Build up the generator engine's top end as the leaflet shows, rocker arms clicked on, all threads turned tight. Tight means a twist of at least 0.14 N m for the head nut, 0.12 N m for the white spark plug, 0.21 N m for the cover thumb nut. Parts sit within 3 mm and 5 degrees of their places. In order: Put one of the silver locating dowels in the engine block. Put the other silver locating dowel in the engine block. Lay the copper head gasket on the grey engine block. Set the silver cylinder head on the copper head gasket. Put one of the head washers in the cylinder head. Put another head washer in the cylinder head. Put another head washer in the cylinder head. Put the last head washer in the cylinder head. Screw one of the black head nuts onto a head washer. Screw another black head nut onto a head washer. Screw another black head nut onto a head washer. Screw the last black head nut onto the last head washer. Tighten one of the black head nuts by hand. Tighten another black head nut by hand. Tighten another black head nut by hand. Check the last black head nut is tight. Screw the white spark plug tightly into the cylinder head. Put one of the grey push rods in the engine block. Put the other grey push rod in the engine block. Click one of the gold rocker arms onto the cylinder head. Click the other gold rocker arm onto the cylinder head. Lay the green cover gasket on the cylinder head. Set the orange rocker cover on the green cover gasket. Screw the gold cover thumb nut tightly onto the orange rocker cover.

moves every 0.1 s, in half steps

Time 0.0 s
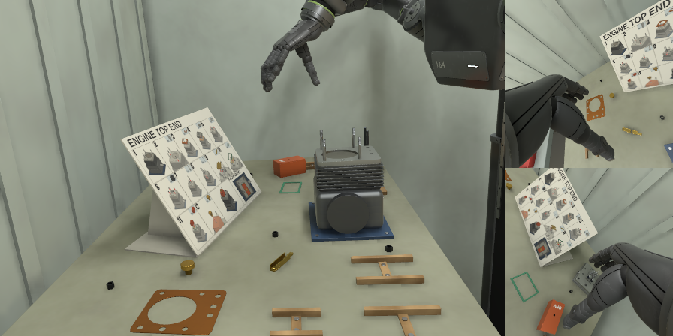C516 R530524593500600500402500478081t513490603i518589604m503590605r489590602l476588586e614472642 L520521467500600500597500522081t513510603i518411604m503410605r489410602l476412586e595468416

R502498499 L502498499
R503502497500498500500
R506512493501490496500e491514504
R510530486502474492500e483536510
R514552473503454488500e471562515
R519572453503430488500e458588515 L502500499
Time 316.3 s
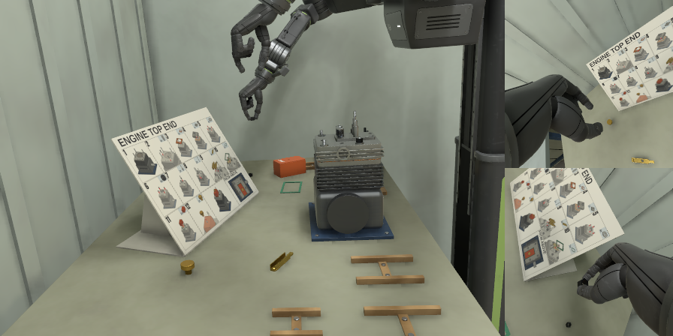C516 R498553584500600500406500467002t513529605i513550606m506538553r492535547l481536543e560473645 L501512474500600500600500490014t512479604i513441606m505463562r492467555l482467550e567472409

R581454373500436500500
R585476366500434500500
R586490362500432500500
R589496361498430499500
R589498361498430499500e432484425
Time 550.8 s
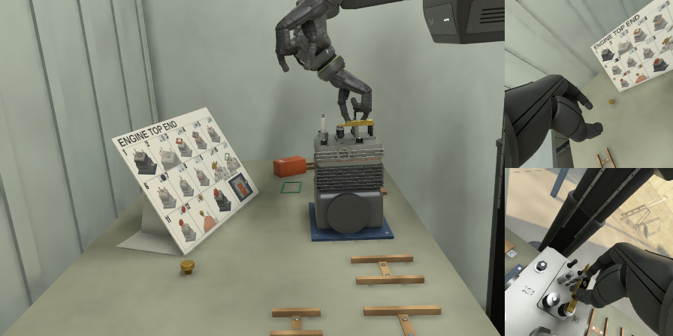C516 R557547500499600501599501488010t513523605i513555605m505537563r491534555l482532550e550476566 L522512456500600500600500492014t512479604i513441606m505463562r492467556l482467550e588472392

hold
Rt499501500i499500500
R498518506498498499500
R498518506
hold
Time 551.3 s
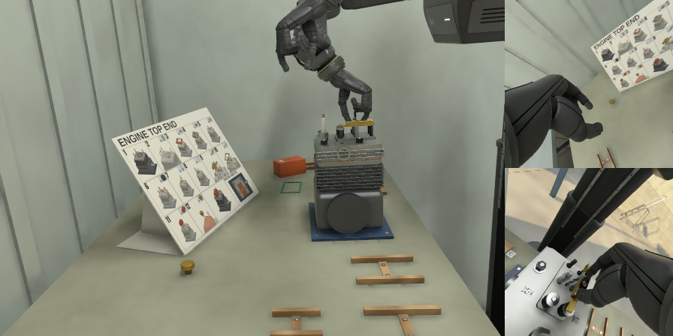C516 R557547500499600501599501488010t513524605i513555605m506537563r491534555l482532550e550477566 L522512456500600500600500492014t512479604i513441606m505463562r492467556l482467550e588472392

hold
R501512504
R501504504
R501498504
R501488504
R503476505500496500500
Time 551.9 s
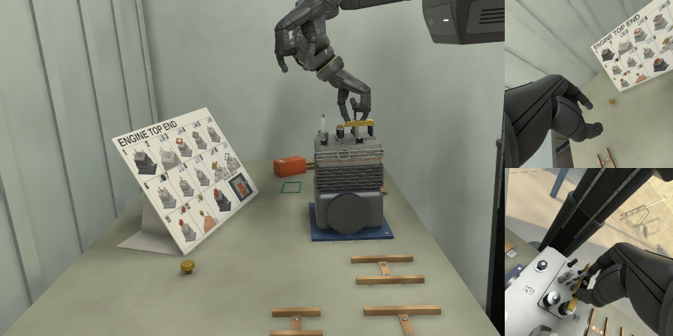C516 R557547501500600501599500488009t513524605i512555605m505537562r491534555l482532550e550477567 L521512456500600500600500492014t512479604i513441606m505463562r492467556l482467550e588472392

R505462504500494500500e499472498
R506456502500494500500
R504458501500492500500e498466493
R502470501e501474496
Re501480496
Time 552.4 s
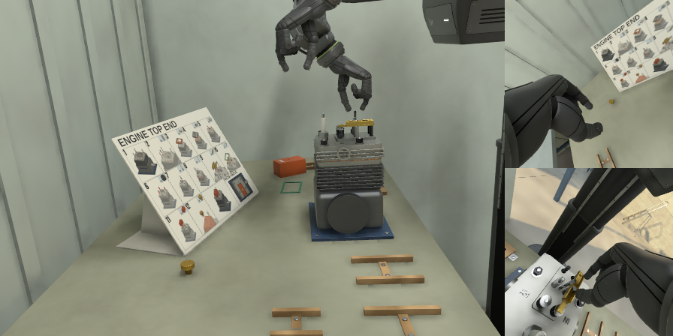C516 R557540501500600500600501493009t512524605i513555605m505537562r491534555l482533550e550471567 L522512456500600500600500492014t512479604i512441606m505463562r492467556l482467550e589472392

hold
hold
hold
hold
R503484505500502500500t500497500i500503500
R504470514500504500500
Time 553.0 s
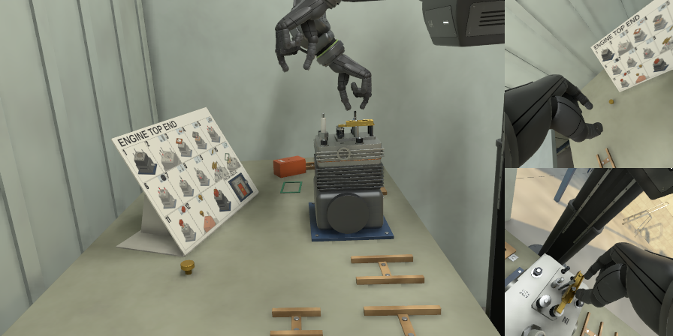C516 R557539501500600501600500493010t512524605i512555605m505537562r491534555l482533550e550469566 L522512456500600500600500492014t512479604i512441606m505463562r492467556l482467550e588473392

R510468538500514500500i500502500
R516474569500524500500
R522484606500536500500e520474630
R527492634500546500500e536470655
R531496650500554500500e556474673
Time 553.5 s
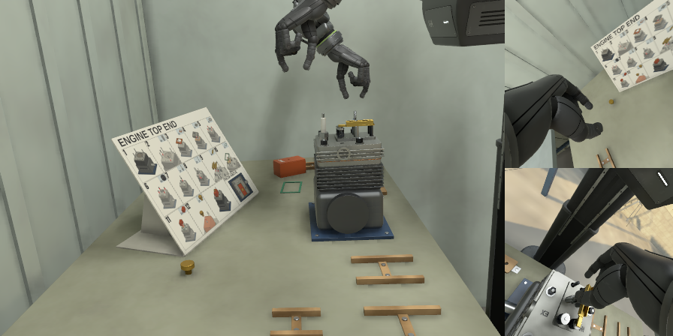C516 R559534515499600500597501476014t512521605i513557605m505537562r491534555l482533550e552464585 L521512456500600500600500492014t512479604i512441606m505463562r492467556l482467550e588472392

R535498657500556500500e578480682
R537498660499558498500e599484675
R537498660501558498500
R535498659501558498500
R535498659501558498500
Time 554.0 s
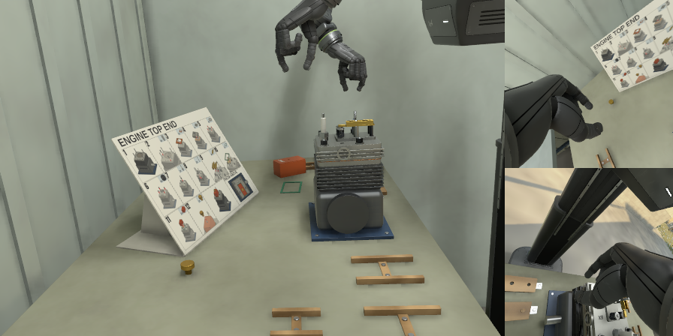C516 R565534546499600500580501440014t512521605i513557605m505537562r491534555l482533550e572461620 L522512456500600500600500492014t512479604i512441606m505463562r492467556l482467550e589472392

R535500659501558498500
R537502660501556498500
R537506660502556501500
R535512657502556501500
R533534650502554499500
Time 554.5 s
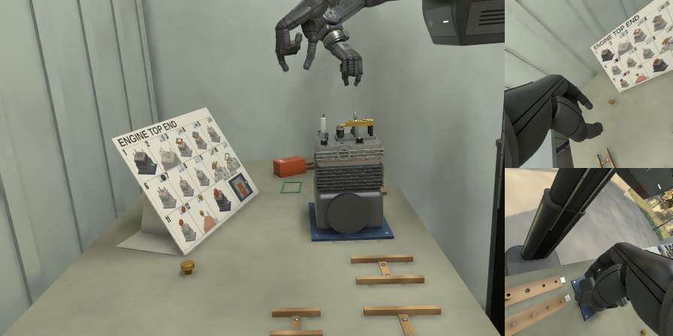C516 R571534578499600499551500414014t512521605i513557605m505537562r491534555l482533550e610469643 L522512457500600500600500492014t512479604i512441606m505463562r492467556l482467550e589472392

R529560641502550499500
R526592623502544499500
R524614608502538499500
R521630597502534499500
R520634591502532499500
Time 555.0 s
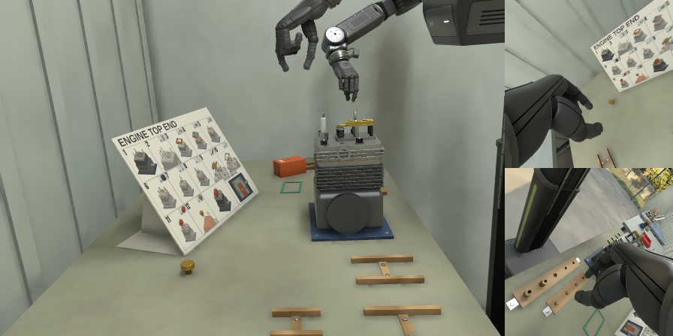C516 R575549600500600499525499403014t512521605i513557605m505537562r491534555l482533550e630476645 L522512457500600500600500492014t512479604i512441606m505463562r492467556l482467550e588472392

R521638589502530501500
R521638589504530501500
R521638589504530501500
R519636588504530501500e440538492
R519630582504528501500e451560489
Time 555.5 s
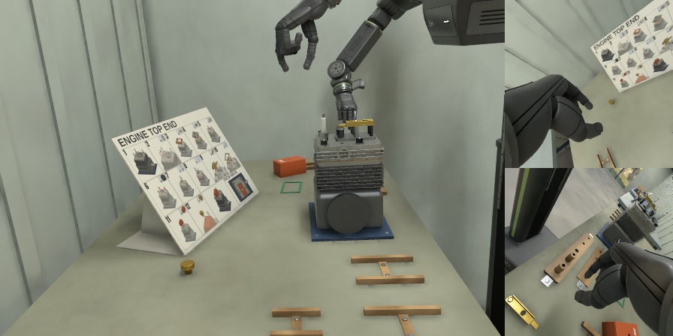C516 R578579619500600499502499400014t512521605i513557605m505537562r491534555l482533550e621478644 L522512457500600500600500492014t512479604i512441606m505463562r492467556l482467550e588472392

R517618573504526501500e464572486
R515594556504522501500e477568485
R512568539501516502500e485556487
R507540521e494532490
R504520509
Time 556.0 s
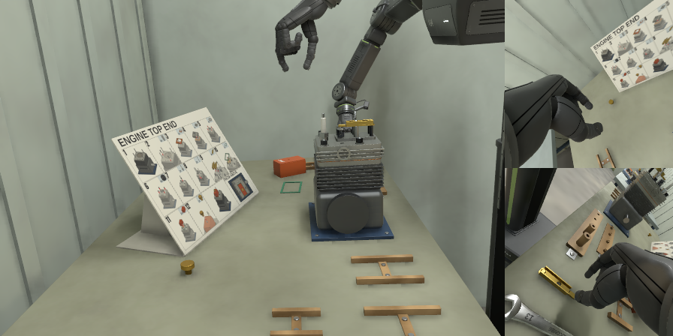C516 R580597630500600499488499401014t512521605i513557605m505537562r491534555l482533550e616490642 L522512457500600500600500492014t512479604i512441606m505463562r492467556l482467550e588472392

R501506502502502501500
hold
hold
hold
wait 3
R501498496
